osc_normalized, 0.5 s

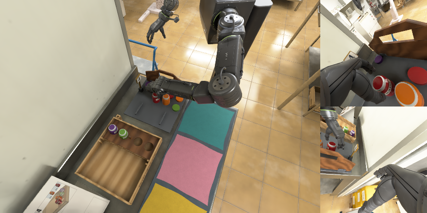R 378 -29 223, 0 0 -100, 92 39 0, 81, tips 13 -10 103, 18 89 104, 3 90 105, -11 90 102, -24 88 86. L 409 267 83, 0 0 -100, -53 85 0, 59, tips 13 -4 105, 20 -75 105, 5 -76 105, -9 -34 55, -18 -32 50. Base. Camera 381 839 857, 0 -53 -85, -100 5 -3

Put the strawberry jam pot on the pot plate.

[0.000, 0.000, 0.000, 0.000, 0.000, 0.000, -1.00, 0.000, 0.000, 0.000, 0.000, 0.000, 0.000, 0.000, 0.000, 0.000, 0.000, 0.000, 0.000, 0.000, 0.000, 0.000, 0.002, -0.002, -0.106, 0.000, 0.000, 0.000, -0.46, 0.000, 0.000, 0.000, 0.000, 0.000, 0.000, 0.000, 0.000, 0.000, 0.000, 0.000, 0.000, 0.000, 0.000, 0.000, 0.000, 0.000, 0.000]
